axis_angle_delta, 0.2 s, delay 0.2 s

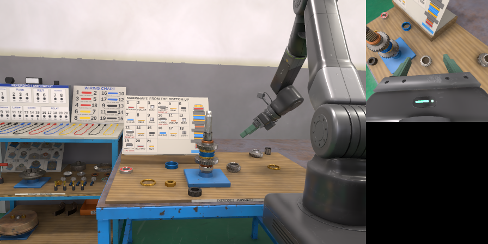R 616 23 189, 42 58 -70, 80 -59 -1, 85. Base. Camera -460 409 403, 98 -10 -16, -10 -99 3

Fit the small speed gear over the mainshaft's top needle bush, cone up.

position: 8.3 -4.5 -3.9; rotation: -0.38 -0.56 -0.73 0.6
